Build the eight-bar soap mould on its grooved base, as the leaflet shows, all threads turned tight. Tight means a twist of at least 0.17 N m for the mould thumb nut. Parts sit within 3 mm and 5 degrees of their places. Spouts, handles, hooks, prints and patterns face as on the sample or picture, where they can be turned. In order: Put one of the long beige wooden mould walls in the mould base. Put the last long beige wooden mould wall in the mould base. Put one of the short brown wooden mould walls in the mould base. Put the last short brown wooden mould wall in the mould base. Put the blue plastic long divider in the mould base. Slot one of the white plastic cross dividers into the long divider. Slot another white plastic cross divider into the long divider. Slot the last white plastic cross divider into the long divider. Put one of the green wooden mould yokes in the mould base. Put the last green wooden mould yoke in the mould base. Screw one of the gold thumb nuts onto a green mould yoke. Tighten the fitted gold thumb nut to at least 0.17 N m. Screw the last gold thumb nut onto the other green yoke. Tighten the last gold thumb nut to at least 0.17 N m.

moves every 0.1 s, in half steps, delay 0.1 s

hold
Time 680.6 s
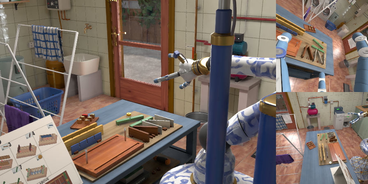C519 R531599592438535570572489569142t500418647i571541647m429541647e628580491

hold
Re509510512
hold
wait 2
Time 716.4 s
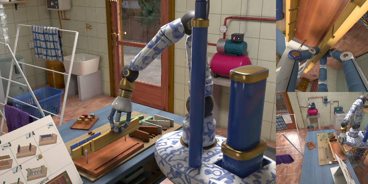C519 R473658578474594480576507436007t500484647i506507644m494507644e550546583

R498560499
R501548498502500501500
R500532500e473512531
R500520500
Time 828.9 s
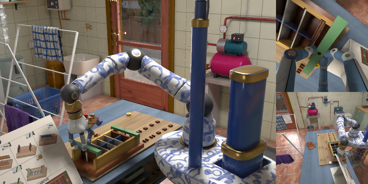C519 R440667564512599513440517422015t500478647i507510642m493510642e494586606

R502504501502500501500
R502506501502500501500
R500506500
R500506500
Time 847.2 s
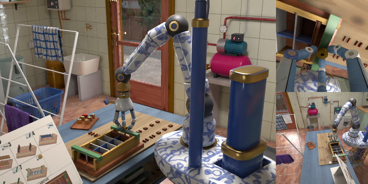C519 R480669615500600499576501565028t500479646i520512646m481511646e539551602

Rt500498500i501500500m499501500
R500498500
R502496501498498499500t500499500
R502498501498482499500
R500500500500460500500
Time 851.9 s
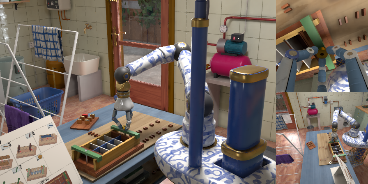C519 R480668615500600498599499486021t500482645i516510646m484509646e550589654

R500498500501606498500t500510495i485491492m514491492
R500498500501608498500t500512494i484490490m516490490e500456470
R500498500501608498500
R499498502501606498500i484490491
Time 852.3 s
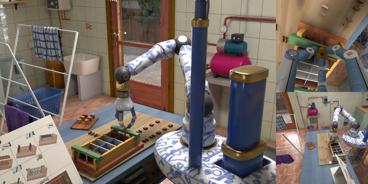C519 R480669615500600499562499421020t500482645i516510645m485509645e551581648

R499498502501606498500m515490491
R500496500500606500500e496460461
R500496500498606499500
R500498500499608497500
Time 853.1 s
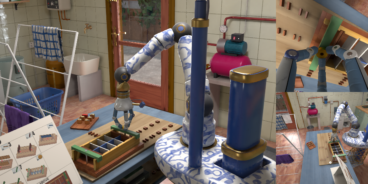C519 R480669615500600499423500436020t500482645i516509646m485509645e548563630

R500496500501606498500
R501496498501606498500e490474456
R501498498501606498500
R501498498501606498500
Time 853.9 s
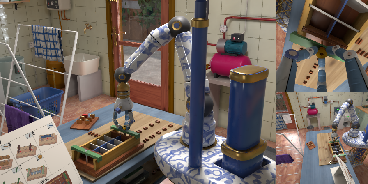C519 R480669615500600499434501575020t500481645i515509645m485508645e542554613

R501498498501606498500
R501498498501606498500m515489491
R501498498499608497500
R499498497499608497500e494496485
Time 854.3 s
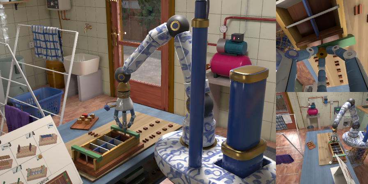C519 R480669615500600499506501600020t500481645i515509645m484508645e540552607

R499498497501606498500
R499498497501588498500
R499498497500566500500
R498498499500538500500
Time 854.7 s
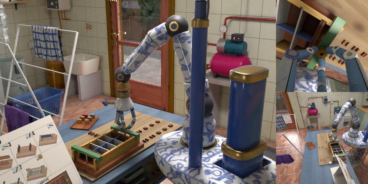C519 R480669615501600499568501573020t500482645i515510645m484508646e539551603

R498498499500516500500
hold
hold
R500500500500500500500
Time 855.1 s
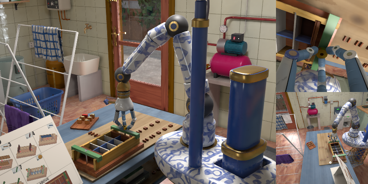C519 R480669615500600498577501564020t500482645i515510645m484508646e538551602

hold
hold
hold
R500500500500500500500
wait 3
Rt500510496i488491493m513492493
Rt500504499i495496498m505497498
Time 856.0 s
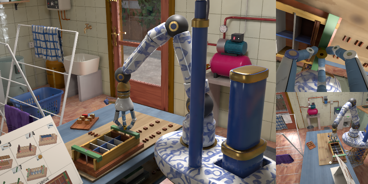C519 R480669615500600498577501563021t500481646i516510646m484508646e538551602

Rt500499500i501500500m499500500
Ri501501500m499501500
Rt500498500i501501500m499501500
Ri501501500m499501500
Rt500499500
hold
Ri501500500m499500500
R500498500500498500500t500499500i502500500m498501500
R498498499500494500500t500498500
R498498499500478500500t500498501i502501501m498502501
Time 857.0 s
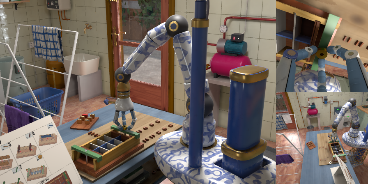C519 R480669615500600498577501564027t500479646i518511646m481510646e538551602

R500498500500456500500
R500500500500430500500
R500500500499408502500i501500500
R500500500499396502500
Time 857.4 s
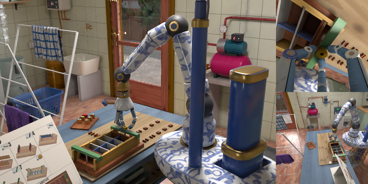C519 R480668615501600499555501584031t500477647i520512647m479512647e539551603

R503500499499394502500
R502500501499394502500e511506525
R500498500499392502500
R500498500499392502500
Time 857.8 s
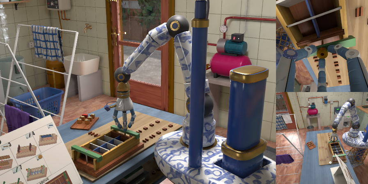C519 R480669615501600499482501598031t500476647i520512647m479512647e540552607

R498500499499394502500
R500500500499394502500e510512535
R499500502499394502500
R500500500499394502500
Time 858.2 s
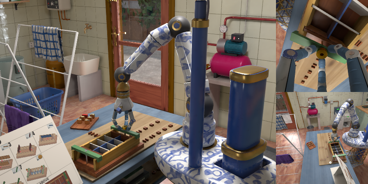C519 R480668615500600499418501557031t500476647i521512647m479512647e542554613

R500500500499392502500
R500498500499392502500e514520545
R500498500499394502500
R500500500499394502500
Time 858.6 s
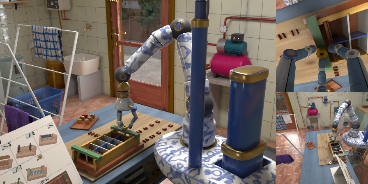C519 R480668615500600499401500483031t500476647i521512647m479512647e545557621

R500502500499394502500e513532551
R500500500501394503500
R500500500501394503500
R500500500500394500500e508542551
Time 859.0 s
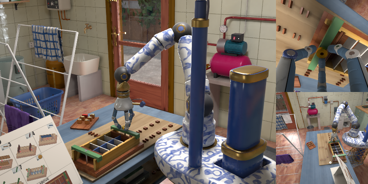C519 R480668615500600499441499420031t500477647i521512647m479512647e548563631

R500500500500394500500
R500502500499394502500
R501502498499394502500
R500500500499394502500e504546541
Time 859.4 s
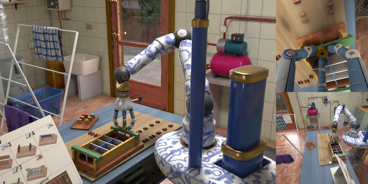C519 R480668615500600499514499401031t500477647i521512647m479512647e550572641

R500500500499394502500
R501500498501394503500
R501500498501392503500e501546531
R501500498499394502500
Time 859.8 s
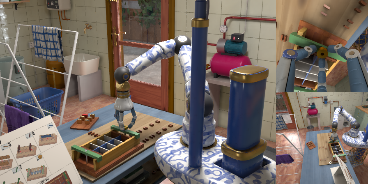C519 R480669615500600499579499438031t500477647i521512647m479512647e550581649

R500500500499396502500t500503500i498499500m503499500
R500500500499412502500t500505500i496497500m505497500
R502500501500436500500t500505500
R500500500500464500500t500502500i498499500m502499500e497518510
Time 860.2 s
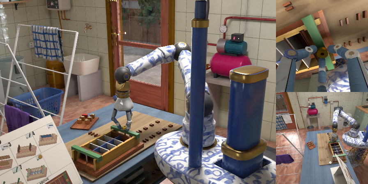C519 R480669615500600498600500506028t500479647i519511647m481511647e550590654

R500500500500486500500t500506497i493496496m507496496
Rt500510495i488493493m513493493
hold
Ri489493494
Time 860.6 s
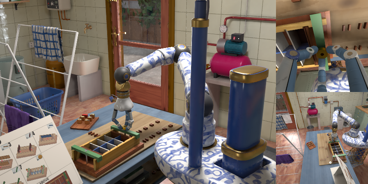C519 R480669615501600498597500522022t500481646i517510646m484509646e550592655

Rt500510495i488493494m513493493
R501498498500502500500
R501498498500520500500m514493493
R500498500500542500500t500511495i487493493
R500498500501570498500i486493493m513492492
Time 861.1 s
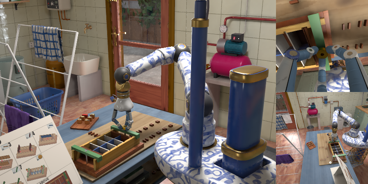C519 R480669615501600498599500513021t500482646i517509646m485509646e550592655

R500498500501592498500e500464479
R500498500501604498500t500512495i485493493m514491492
R500498500501608498500t500513494i483492491m515490491
R500498500501608498500i482492491m516489491
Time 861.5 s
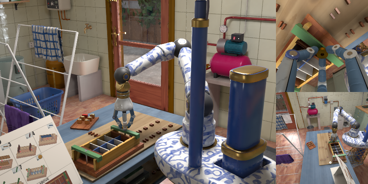C519 R480669615501600499586499449020t500482646i517508646m485509646e550585651

R500498500501606498500e500458468
R500498500501606498500
R500498500501606498500
R501498498500608500500
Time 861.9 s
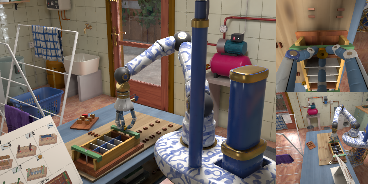C519 R480669615501600499526499403020t500482646i517508646m485509646e550575644

R500496500500608500500e495460460
R500496500499606497500
R498498499499606497500
R498498499501608498500
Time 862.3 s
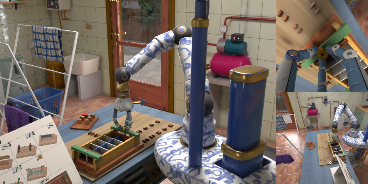C519 R480669615501600499451499413020t500482646i517508646m485509646e548566635

R498496499501606498500
R498498499501606498500e491472454
R500498500500608500500
R500496500500608500500t500514493i482494491
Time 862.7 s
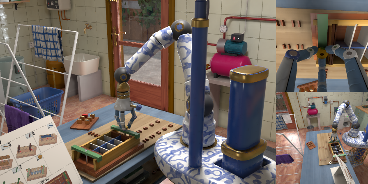C519 R480669615500600499404500472020t500481646i516508646m485509646e546559624

R500498500501606498500
R500498500499606497500e487484465
R500498500499606497500
R500498500501606498500
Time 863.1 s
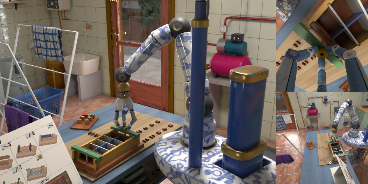C519 R480669615501600499412501547020t500482646i516509646m485508646e543555615

R500498500501606498500
R500498500501606498500e493492475
R500498500501608498500
R500498500501608498500
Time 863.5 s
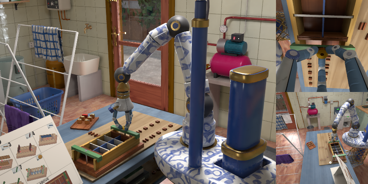C519 R480669615501600499469501595020t500482646i516509646m484508646e541553609

R500498500501608498500
R500498500501606498500
R500498500501602498500
R500498500501588498500
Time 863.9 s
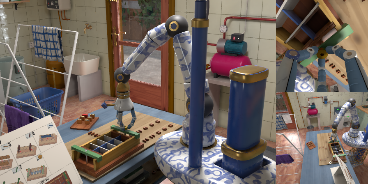C519 R480669615501600499544501590020t500482646i516509646m484508646e539552604

R500498500500566500500
R502498501500536500500
hold
R501498498500502500500
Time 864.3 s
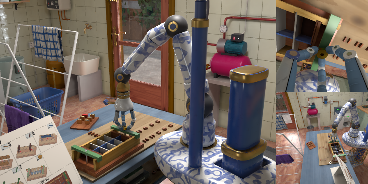C519 R480669615501600498576501565020t500482646i516509646m484508646e538551602

hold
Rt500511495i486493493m514492492
Rt500504498i495497497m505497497
Rt500499500i501500500m499500500
R502498501t500499500i501501500m499500500
Rt500498500i501501500m498501500
Rt500498500i501501500m498501500
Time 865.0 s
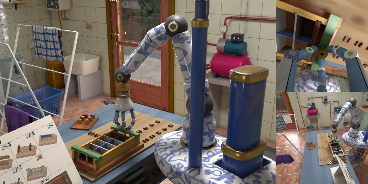C519 R480669615500600498576501565025t500479646i518510646m483509646e538551602

Rt500498500i501501500m498501500
hold
Ri501501500m498501500
Rt500499500i501501500m498501500
R500500500500498500500i501501500
R500500500500480500500t500499500i501501500m499501500e504502509
R500500500500458500500
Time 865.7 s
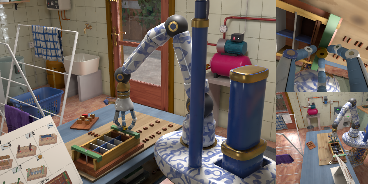C519 R480669615500600498576501565030t500477646i520511646m480511646e538551602

R500500500499430502500
R498500499499408502500
R500500500501396503500
R500500500499394502500e510504524
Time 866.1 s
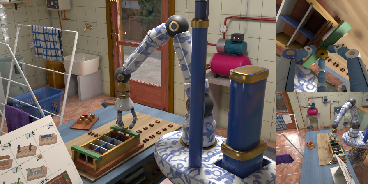C519 R480669615501600499539501592031t500476646i520512646m479512646e539552604

R500498500499392502500
R499498502499394502500
R500500500499394502500
R500500500499394502500e510510531
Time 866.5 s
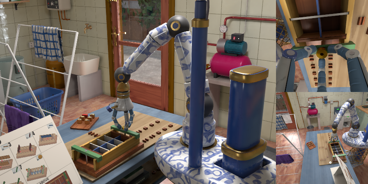C519 R480669615500600499463501593031t500476646i520512646m479512646e541553609

R500500500499392502500
R500498500499392502500
R500500500499394502500e512516539
R499500502499394502500
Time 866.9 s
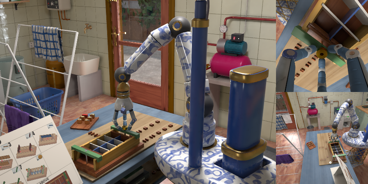C519 R480669615500600499408501540031t500476646i520512646m479512646e543555615

R499500502499394502500
R500498500501394503500e514522545
R501500498501394503500
R500500500499394502500
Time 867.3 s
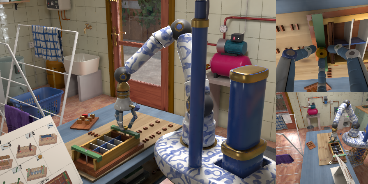C519 R480669615500600499406500465031t500476646i520512646m479512646e546559624

R500500500500394500500
R500500500500394500500e511538550
R501500498499392502500
R500500500499394502500
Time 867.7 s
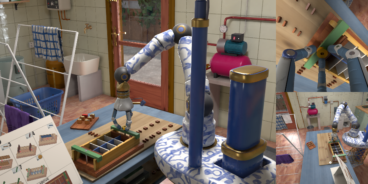C519 R480669615500600499457499410031t500476646i520512646m479512646e548566634

R500500500501394503500
R500502500501394503500e505546544
R501502498499394502500
R501500498499394502500
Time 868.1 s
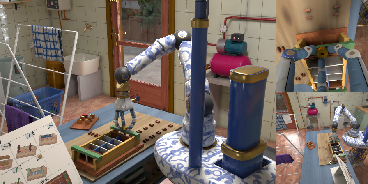C519 R480669615500600499532499405031t500476646i520512646m479512646e550575643

R500500500499394502500
R500500500502394501500e500546532
R500500500502392501500
R501500498499394502500t500502500i499499500m502499500
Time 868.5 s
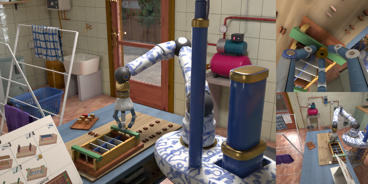C519 R480669615500600499589499454031t500476646i520512646m479512646e550584651

R501500498499414502500t500505500i496498500m504498500
R502500501499436502500m504498500
R500500500500464500500t500504500i496498500m504498500
R500500500500486500500t500503499i497498498m504498498
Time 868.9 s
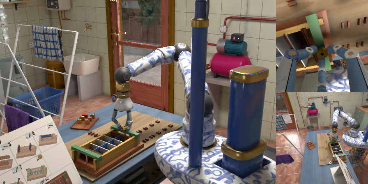C519 R480669615500600499599500516025t500480646i518511646m482510647e550591655

Rt500511494i486491492m515492492
Rt500519490i477486485m524487485
Rt500519489i476485484m524486484
Rt500520489i475484483m525486483
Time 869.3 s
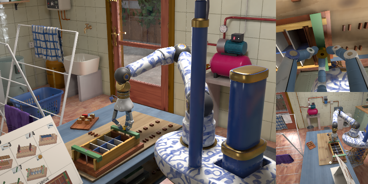C519 R480669615500600499597500522020t500482645i516510645m484509646e550592655

Rm525487483
Rm526487483
hold
R499496502
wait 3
R500496500500522500500m526488483e501496498
R500496500500546500500
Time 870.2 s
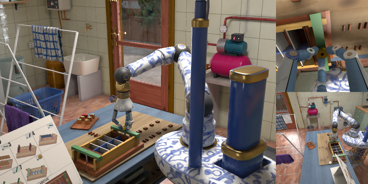C519 R480669615500600499598500521019t500483645i516510645m485508645e550592655

R500496500501574498500
R500496500501594498500
R499496502501604498500e502458476
R501496503501608498500
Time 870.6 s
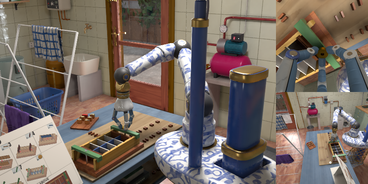C519 R480669615500600499594499465019t500483645i516509646m485508645e550586652

R502496501501608498500
R502496501501608498500
R502496501501608498500m524488484e499458465
R502496501499606497500
